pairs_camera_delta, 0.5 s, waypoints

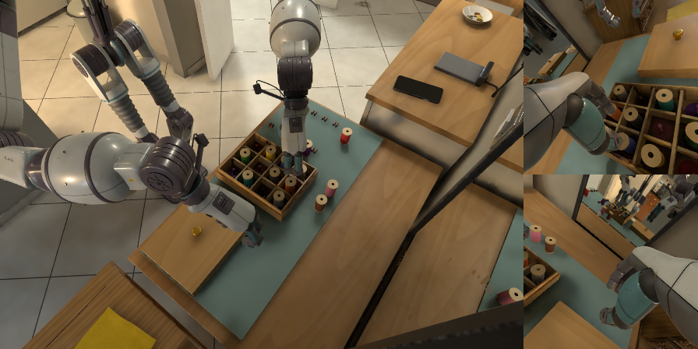R -58 127 764, 0 51 86, 89 40 -24, 42, tips 21 27 153, 30 89 154, 6 89 154. L 78 -42 955, 0 51 86, -13 -85 50, 42, tips 22 -27 153, 30 -89 154, 5 -89 154. Camera 899, -1 -52 -85

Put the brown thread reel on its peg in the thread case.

R: position x=+0 y=-1 z=+0 rotation rx=+0.0 ry=+0.0 rz=-0.1 grip=+1 thumb thumb_x=+0 thumb_y=+0 thumb_z=+0 index index_x=+0 index_y=+0 index_z=+0 middle middle_x=+0 middle_y=+0 middle_z=+0 | L: position x=+89 y=+93 z=-50 rotation rx=-0.4 ry=+0.3 rz=-0.3 grip=-1 thumb thumb_x=+0 thumb_y=+0 thumb_z=+0 index index_x=+0 index_y=+0 index_z=+0 middle middle_x=+0 middle_y=+0 middle_z=+0
